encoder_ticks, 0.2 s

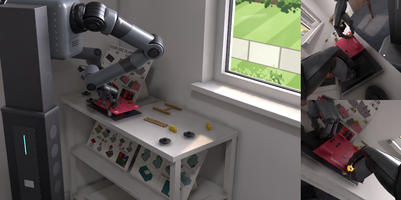R joints 40 54 -108 124 -1 -90 140, 339 -154 64, 1 0 -100, 85 -53 1, 17, tips 13 30 123, 25 63 124, 6 64 124, -13 40 60. L joints 44 16 -60 66 84 -69 -80, 481 -47 47, 0 0 -100, 52 86 -1, 8, tips 16 -33 123, 24 -57 125, 6 -58 125, -14 -43 56. Torso joints 771. Base. Camera -1543 -1036 849, 89 31 -34, 33 -94 0
2504,2658,816,3455,2037,1022,3646,17,13,30,123,25,63,124,6,64,124,-13,40,60,2553,2225,1371,2795,3008,1268,1138,8,16,-33,123,24,-57,125,6,-58,125,-14,-43,56,771,0,0,2048

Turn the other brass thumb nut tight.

2484,2629,857,3446,2099,960,3700,2,21,63,109,24,47,118,6,47,117,-13,41,57,2553,2221,1369,2784,3007,1271,1131,0,18,-51,117,24,-48,122,6,-49,121,-13,-43,56,771,0,0,2048
